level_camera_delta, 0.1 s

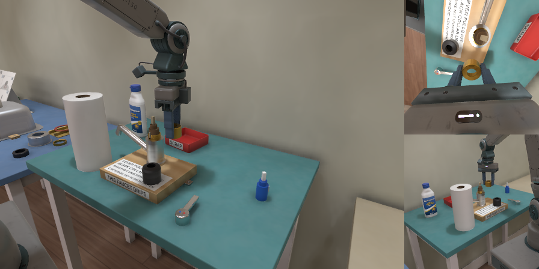R -74 236 600, -1 100 1, 22 -1 98, 41. Camera 385, 0 38 92, 100 -1 0

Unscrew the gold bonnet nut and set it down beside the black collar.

R508539495499537500490
